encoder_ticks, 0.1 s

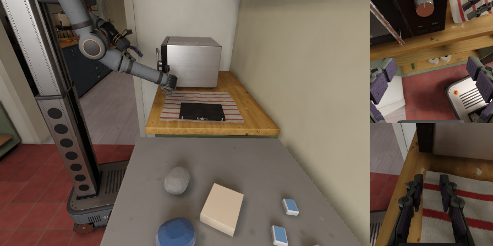R joints 7 -5 59 62 -71 72, 440 28 898, 11 88 -47, 99 -12 0, 27. L joints -64 48 135 -12 -22 37, 296 226 1026, 69 -25 -68, -40 -91 -7, 106. Torso joints 934. Camera 282 -965 1273, 22 83 -52, 97 -24 3
2123,1989,2718,2750,1244,2864,27,1318,2599,3588,1916,1799,2463,106,934

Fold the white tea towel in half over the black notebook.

2144,1958,2663,2733,1278,2842,27,1319,2600,3588,1916,1799,2464,106,934
